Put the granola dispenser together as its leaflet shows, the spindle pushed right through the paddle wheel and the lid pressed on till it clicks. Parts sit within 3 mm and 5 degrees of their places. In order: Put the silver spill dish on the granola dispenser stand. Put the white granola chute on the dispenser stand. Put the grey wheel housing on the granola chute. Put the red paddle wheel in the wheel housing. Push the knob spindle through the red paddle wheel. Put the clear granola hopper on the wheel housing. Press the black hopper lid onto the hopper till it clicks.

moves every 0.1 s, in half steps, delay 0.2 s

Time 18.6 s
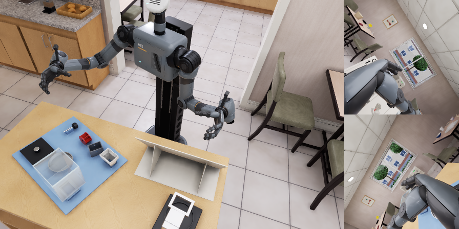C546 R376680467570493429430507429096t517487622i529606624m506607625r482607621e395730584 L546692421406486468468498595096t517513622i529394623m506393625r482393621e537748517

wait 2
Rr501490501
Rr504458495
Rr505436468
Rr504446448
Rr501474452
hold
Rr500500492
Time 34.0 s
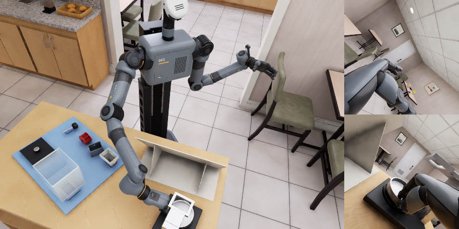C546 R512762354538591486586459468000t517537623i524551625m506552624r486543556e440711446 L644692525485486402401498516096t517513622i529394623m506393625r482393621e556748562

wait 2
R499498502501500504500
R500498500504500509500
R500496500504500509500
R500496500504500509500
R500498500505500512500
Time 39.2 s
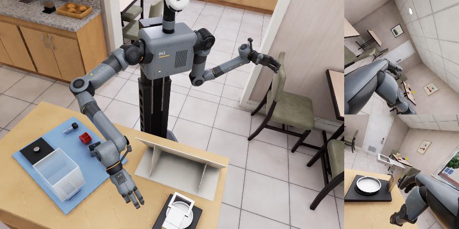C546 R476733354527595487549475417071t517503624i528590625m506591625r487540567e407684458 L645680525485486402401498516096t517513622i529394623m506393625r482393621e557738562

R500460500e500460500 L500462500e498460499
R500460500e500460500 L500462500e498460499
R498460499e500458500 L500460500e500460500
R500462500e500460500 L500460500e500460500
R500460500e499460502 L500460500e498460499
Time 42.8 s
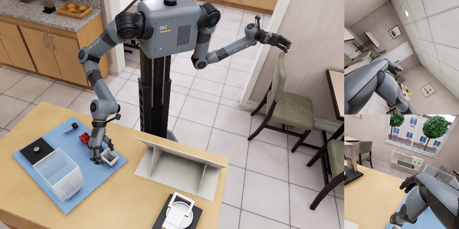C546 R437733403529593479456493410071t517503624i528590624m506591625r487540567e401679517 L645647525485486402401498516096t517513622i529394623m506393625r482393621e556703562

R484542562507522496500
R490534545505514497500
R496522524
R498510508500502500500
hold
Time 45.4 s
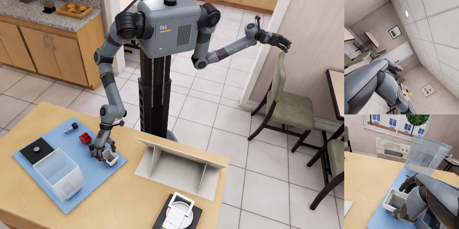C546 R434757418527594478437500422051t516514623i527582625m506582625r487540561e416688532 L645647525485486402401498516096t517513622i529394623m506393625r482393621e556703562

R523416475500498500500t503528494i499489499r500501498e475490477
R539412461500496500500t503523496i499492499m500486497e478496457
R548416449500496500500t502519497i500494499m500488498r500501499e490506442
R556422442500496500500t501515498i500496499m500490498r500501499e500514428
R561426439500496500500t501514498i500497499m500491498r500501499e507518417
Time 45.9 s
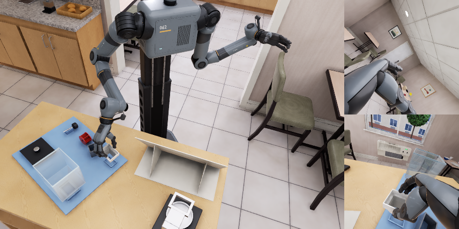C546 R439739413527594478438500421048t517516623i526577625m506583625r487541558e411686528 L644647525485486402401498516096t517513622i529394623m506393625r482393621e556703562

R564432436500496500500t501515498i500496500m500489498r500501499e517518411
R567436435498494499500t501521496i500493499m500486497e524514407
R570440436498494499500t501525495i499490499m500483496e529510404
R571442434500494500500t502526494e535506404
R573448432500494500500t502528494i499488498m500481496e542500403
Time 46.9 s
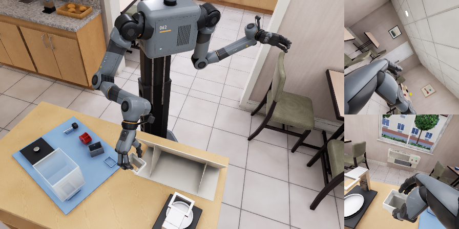C546 R475706378529593480446499416048t517515623i526577625m506583625r486543556e426690480 L644647525485486402401498516096t517513622i529394623m506393625r482393621e556703562

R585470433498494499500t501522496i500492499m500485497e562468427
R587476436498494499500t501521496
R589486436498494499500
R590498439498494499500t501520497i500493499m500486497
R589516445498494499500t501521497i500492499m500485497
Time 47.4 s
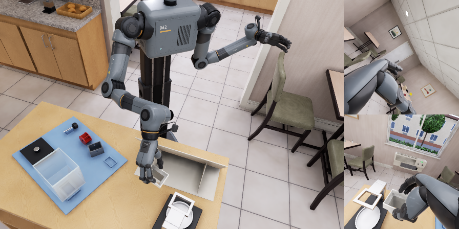C546 R496698361530593481451499413048t517515624i526577625m506583625r486543556e444683459 L645647525485486402401498516096t517513622i529394623m506393625r482393621e556703562

R580532453t501522496
R557542465499498498500
R534542480t502524495i500491498m500484496
R515528491
R502512499498500499500
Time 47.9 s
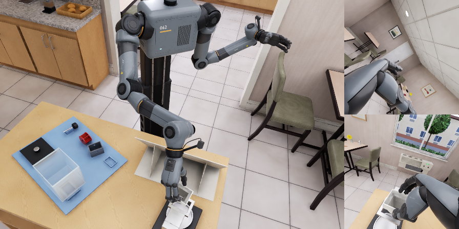C546 R519701346531593483455499411049t517515624i526577625m506583625r486543556e464673449 L645647525485486402401498516096t517513622i529394623m506393625r482393621e556703562

Rt502525495i499490499
Rt502526495m500483496
R500500500
hold
R500502500498500499500t502524495i500491498m500484496
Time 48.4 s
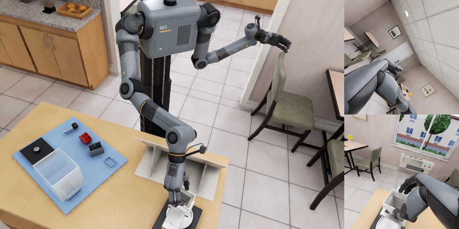C546 R522706344532593482455498411048t517515624i526577625m506583625r486543556e466673449 L644647525485486402401498516096t517513622i529394623m506393625r482393621e556703562

R499508502493498496500t501523496
R497516503489498495500
R495520503487498493500
R497520503487496493500
R499518502487496493500t502525495
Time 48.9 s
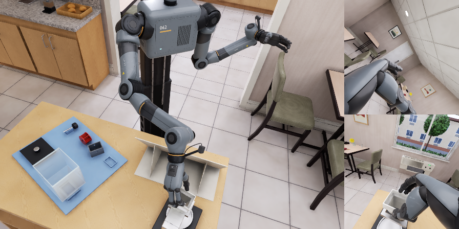C546 R522708344534592478456495410049t517515624i526577624m506583625r486543556e464675451 L645647525485486402401498516096t517513622i529394623m506393625r482393621e556703562

R499516502489498495500
R499516502495498497500
R499518502e494502500
R500518500
R500518500
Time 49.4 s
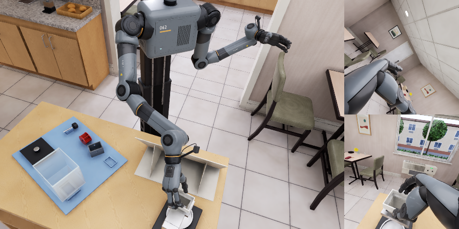C546 R522713344539587471458489410049t517515624i526577624m506583625r486543556e461680454 L645647525485486402401498516096t517513622i529394623m506393625r482393621e556703562

R499514502
R499510502t502519497i500493499m500488498
R500506500t500507500i500498500m500496500
R500504500t500499500i500501500m500501500
Rt500499500i500502500m500501500
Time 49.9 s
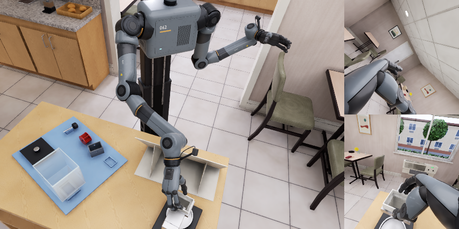C546 R521717344539587471458489410049t517515624i526577624m506583625r486543556e461680455 L645647525485486402401498516096t517513622i529394623m506393625r482393621e556703562

Rt500498500i500502500m500501500
Rt500497500i500503500m500501500
Rt500493500i501507500m500505500r500499502
Rt500489499i501511500m500511499r500499505
Rt500491499i501510500m500508499r500497506
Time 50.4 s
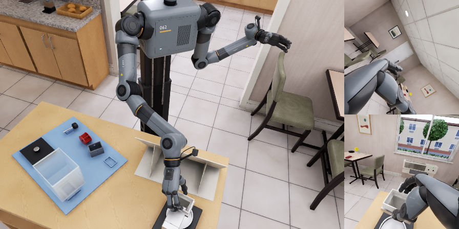C546 R521718344539587471458489410054t517512624i526579624m506585625r486543556e461680455 L645647525485486402401498516096t517513622i529394623m506393625r482393621e556703562

Rt500495500m500503500r500498506
R496490501m500498500r500499505
R486468507m500497500r500500504
R469448515500496500500t500503500i500497500m500496500
R447438528502490501500t500507500i500496500m500498500
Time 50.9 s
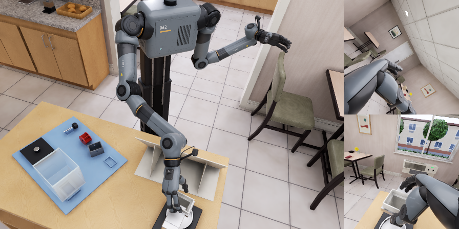C546 R521717345539587471458489410073t517502623i528591624m506593625r487540564e460680455 L645647525485486402401498516096t517513622i529394623m506393625r482393621e556703562

R428440537502486501500t500501500i500498500
R418452545502482499500t500504500i500497500m500497500e402504526
R413466550502478499500t500499500i500501500m500498500e394500534
R412478554502474501500e394496543
R411492557504472501500i500501500e396490551
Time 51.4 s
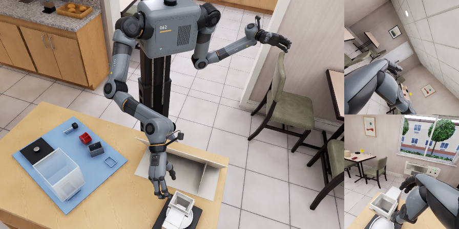C546 R507702353542587475467489406067t517506624i527588624m506590625r487540566e442683459 L645647525484486402401498516096t517513622i529394623m506393625r482393621e556703562

R412502560504472499500e399480556
R414510562504470499500
R416516563502470499500
R418524561502470499500
R418530561504472499500
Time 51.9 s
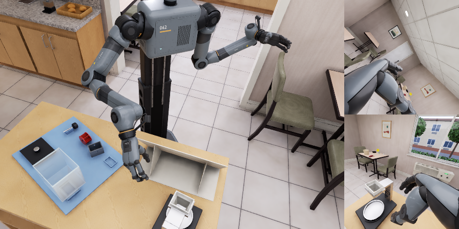C546 R484701369546588489492492401066t517506624i527588624m506588625r487540566e415679473 L645647525484486402401498516096t517513622i529394623m506393625r482393621e556703562

R420532562504474501500
R422536562504474501500
R422540562504476499500
R422542560504480499500
R424544561504482499500
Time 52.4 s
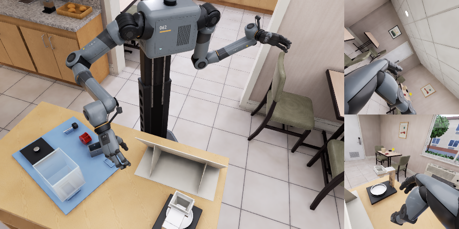C546 R462708386547588503517494402066t517506624i527588624m506588625r487540566e396668490 L644647525484486402401498516096t517513622i529394623m506393625r482393621e556703562

R424544561504484501500
R427546559504486501500
R427548559504486499500
R427550559502488499500
R427552559502490501500
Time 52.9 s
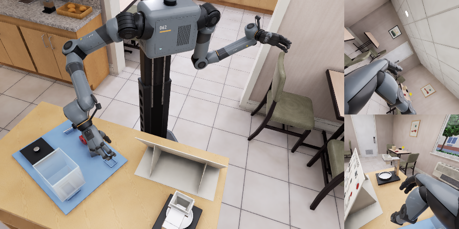C546 R444719402546588512532496405066t517506624i527588624m506588625r487540566e390663505 L644647525484486402401498516096t517513622i529394623m506393625r482393621e556703562

R429552560504490501500
R431554559504490501500
R432556555502490501500
R437558550502492501500
R448554542502492501500
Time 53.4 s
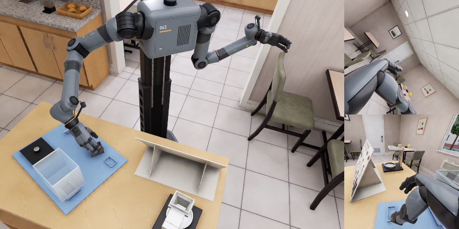C546 R423734420545587520543498410066t517506624i527588624m506588625r487540566e392666516 L644647525485486402401498516096t517513622i529394623m506393625r482393621e556703562

R460544533502494501500
R474532522502496501500
R487518511
hold
R500500500
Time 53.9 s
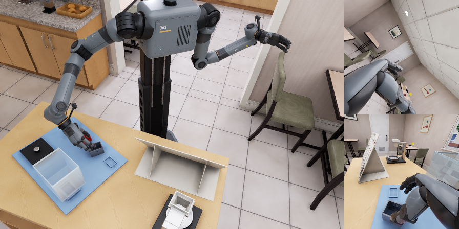C546 R410746430544587523548499412066t517506624i527588624m506588625r487540566e394670517 L644647525484486402401498516096t517513622i529394623m506393625r482393621e556703562

hold
hold
R506522502502498501500t500504500i500495500m500496500
R511546505503498503500t500505500i500497500m500498500
R515552506t501516499i499491500m500492499r500501498
R513548505t500501500i500499500m500499500r500500501
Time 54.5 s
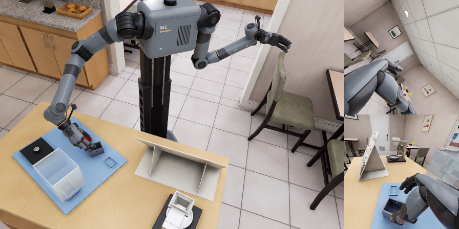C546 R410749431544587524549500413065t517506624i527587624m506588625r487540566e395671516 L645647525485486402401498516096t517513622i529394623m506393625r482393621e556703562

R509538504t500512499i499493500m500492499r500500499
R505528505t499499500i500498500m500498500r500500502
R503514503t500503500i500495500m500492500r500500501
R502508501t500504500i500497500m500498500r500500501
Rt501519497i499490499m500492499r500500498
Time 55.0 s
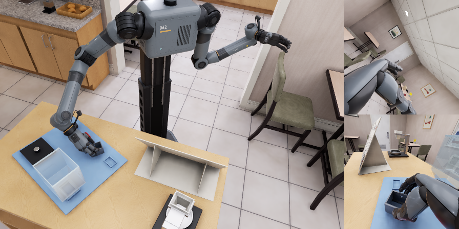C546 R412760432543587525549501413048t517516623i527580625m506581624r487540566e399676514 L645647525485486402401498516096t517513622i529394623m506393625r482393621e556703562

Rt503533492i499485498m500487497r500500497
Rt503536489i499483497m500485496
Rt503536488i498481496m500483495r500500497
Ri498480496m500482495r500500497
Rt504535489
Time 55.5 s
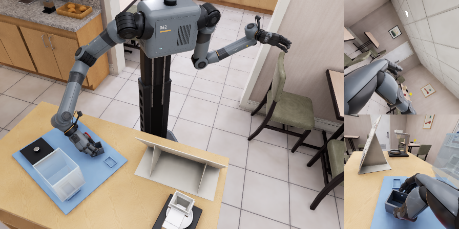C546 R413761433543587525549501413044t517518623i526579625m506579624r487540564e399677514 L645647525485486402401498516096t517513622i529394623m506393625r482393621e556703562

R500498500r500500497
R502482501e488486507
R503460497
R513436489500504500500t504534490i499481497m500483496r500501497
R530420479500508500500
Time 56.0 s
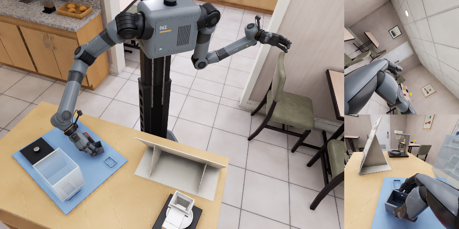C546 R413759433543587525549501413044t517518623i526578625m506579624r487540560e398675515 L644647525485486402401498516096t517513622i529394623m506393625r482393621e556704562

R546420465500510500500
R558426451501512498500t504532491i499482497m500484496r500501499
R567438441501514498500i499483497m500485496
R571446434499516498500t503531492r500502499e491486471
R572456430498518499500t503530492
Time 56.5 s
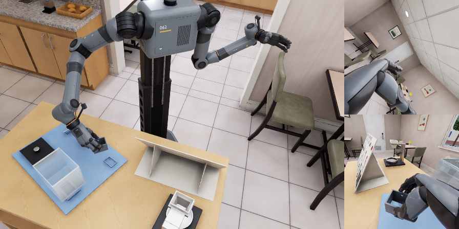C546 R424739423545587522541502409044t517518623i526578625m506579625r487542557e393668518 L645647525485486402401498516096t517513622i529394623m506393625r482393621e556704562

R574464430500518500500
R576470429500518500500
R579476427498518499500
R581480428498518499500
R582482430499518498500
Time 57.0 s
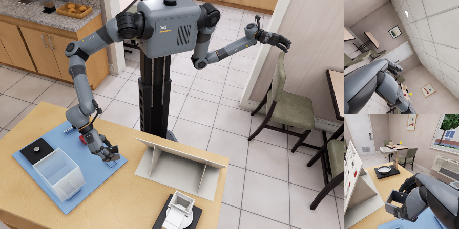C546 R444729404548587514526502403044t516518623i526578625m506579625r486543556e392666506 L644647525485486402401498516096t517513622i529394623m506393625r482393621e556703562

R585482433498518499500
R587484436500516500500
R587484442500514500500
R584484447498512499500t504531492
R569488458498510501500
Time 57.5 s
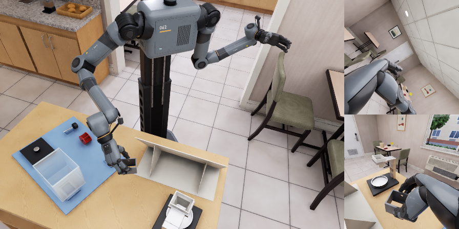C546 R467724385550586507511501401044t516518623i526578625m506579625r486543556e402675490 L644647525485486402401498516096t517513622i529394623m506393625r482393621e556703562

R551490470
R527494484500502500500
hold
hold
hold
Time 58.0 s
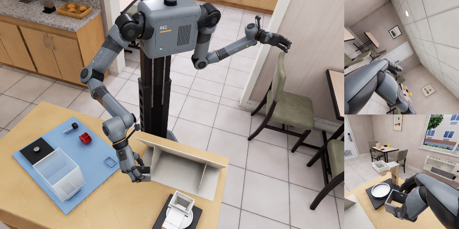C546 R481722376550587503505501400044t516518624i526578625m506579625r486543556e413682480 L645647525485486402401498516096t517513622i529394623m506393625r482393621e556703562

R500498500
R502490501e499492502 L502492501e501490498
R500476500e499478502 L502478501e501476498
R500470500e499470502 L500470500e500468500
R499476502e500474500 L498474501e498474499
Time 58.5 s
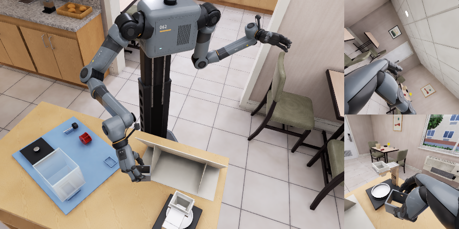C546 R481720377550587503505501400044t516518624i526578625m506579625r486543556e413681480 L645645525485486402401498516096t517513622i529394623m506393625r482393621e556703562

R499488502
L500498500
hold
hold
hold
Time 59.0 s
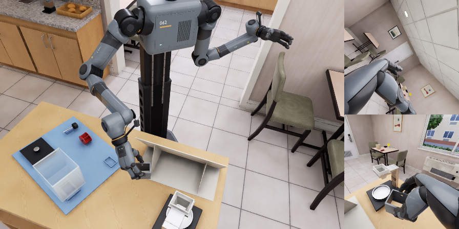C546 R480716377550587503505501400044t516518624i526578625m506579625r486543556e413676480 L644641525485486402401498516096t517513622i529394623m506393625r482393621e556698562

R521482483500506500500
R544462464500512500500
R564452453500520500500
R574450447500526500500
R577450443498530499500
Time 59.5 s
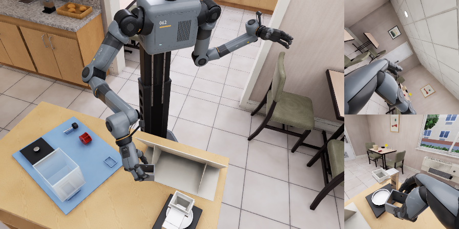C546 R486711372550587500499501400044t516518624i526578625m506579625r486543556e417677476 L644641525485486402401498516096t517513622i529394623m506393625r482393621e556698562

R576452445498532499500
R578456446500534500500t505530492
R581466444500532500500
R579488444498526501500
R574508447498522501500t504531491
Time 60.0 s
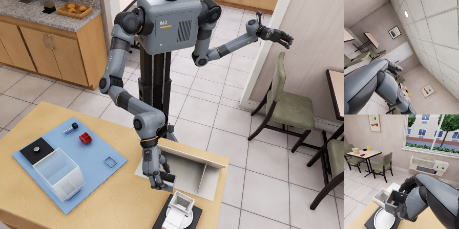C546 R507698356549586486470501405044t517518624i526578625m506578625r486543556e440679462 L644641525485486402401498516096t517513622i529394623m506393625r482393621e556698562

R554524460500516500500
R531532475500510500500
R510524486t503532491
R501510496
hold
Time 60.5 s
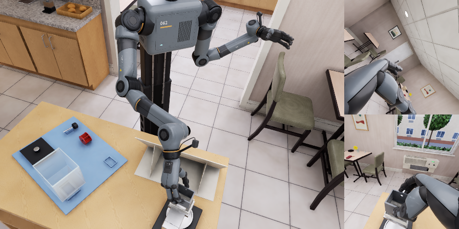C546 R522703344545587478456501410044t518518624i526578625m506578625r486543556e461673453 L645641525485486402401498516096t517513622i529394623m506393625r482393621e556698562

hold
hold
hold
R498502499501500496500
R496504499502500492500e490498497
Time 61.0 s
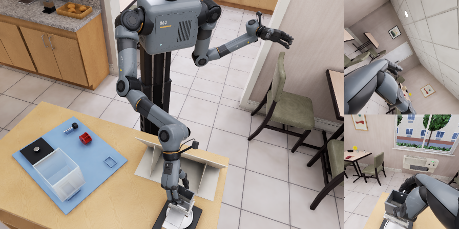C546 R521703344545586478456500410044t518518624i526578625m506578625r486543556e462673453 L645641525485486402401498516096t517513622i529394623m506393625r482393621e556698562

R494506498504500491500
R494504498504498493500
R496506499504498493500
R498506499504500493500
R498506499502500494500
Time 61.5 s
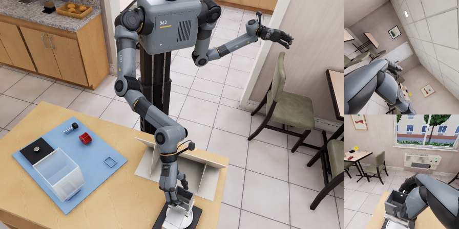C546 R520704344551584481456506410044t518518624i526578625m506578625r486543556e460672453 L644641525484486402401498516096t517513622i529394623m506393625r482393621e556698562

R500506500
R496506499t502532491
R494504498
R496502501498500506500
R501502502496500509500
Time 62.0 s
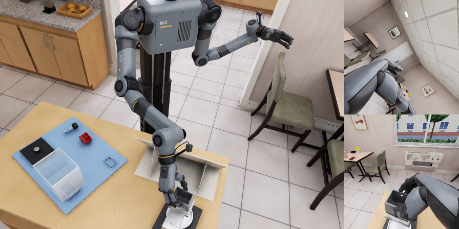C546 R520706343554582482457508410044t518518624i526578625m506578625r486543556e460673453 L645641525485486402401498516096t517513622i529394623m506393625r482393621e556698562

R507504504493500511500
R507506504495500511500
R505506503496500509500
R504506501
R501504502499500502500
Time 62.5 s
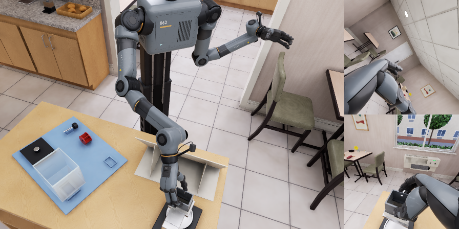C546 R521707344546586478456501410044t517518623i526578625m506578625r486543556e461673453 L645641525485486402401498516096t517513622i529394623m506393625r482393621e556698562

hold
hold
R500500500
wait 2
R501506498
R501514498500502500500t502524495i499487498m500488497
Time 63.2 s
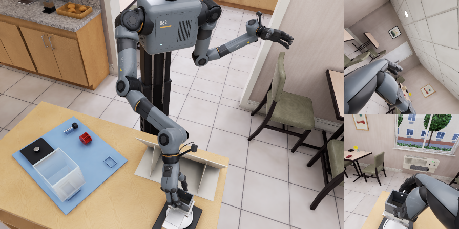C546 R521708344545586478456499410044t517518623i526578625m506578625r486543556e461673453 L645641525485486402401498516096t517513622i529394623m506393625r482393621e556698562

R500512500t501508499i500496500m500496499
R500504500t500499500i500501500m500501500
R500502500t500499500i500502500
Rt500499500i500502500m500502500
Rt500498500i500502500m500502500
Rt500494500i500505500m500506500r500499502
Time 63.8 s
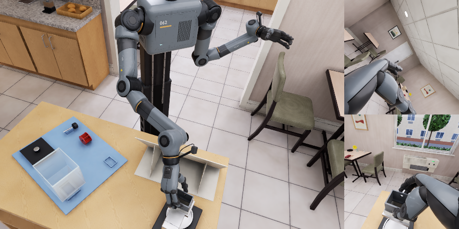C546 R521710344545586477456499410048t517516624i527580625m506580625r486543556e462673453 L645641525485486402401498516096t517513622i529394623m506393625r482393621e556698562

Rt500489500i501509500m500509500r500498505
Rt500492500i501506500m500506500r500497506
Ri500502500m500502500r500498507
R495486505m500499500r500499505
R486462515r500500504
R468442527t500504500i500497500m500495500
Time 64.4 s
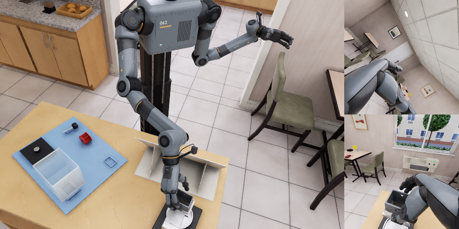C546 R521710344545586477456499410065t517506624i527588625m506588625r487540562e462673454 L645641525485486402401498516096t517513622i529394623m506393625r482393621e556698562

R448434540502498501500
R433436551502496501500i500497500r500500501
R423446557500494500500t500503500i500499500e419518533
R417460559500492500500t501512499i500494500m500494499r500500498e413514539
R414470560502492501500t500501500i500500499m500499500r500500501
